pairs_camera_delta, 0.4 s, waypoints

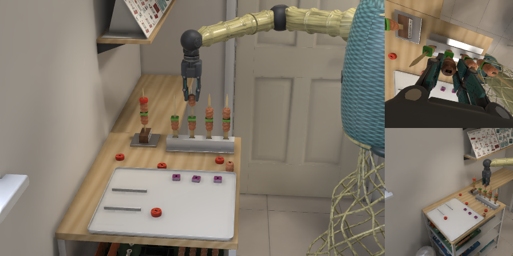R -2 -136 2161, 1 91 42, 100 3 -9, 31. Base. Camera 1049, 0 -90 -43

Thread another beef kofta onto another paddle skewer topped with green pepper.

position x=+1 y=+48 z=+23 rotation rx=+0.0 ry=-0.1 rz=+0.1 grip=-8 | base forward=+0 left=+0 turn_left=+0.0
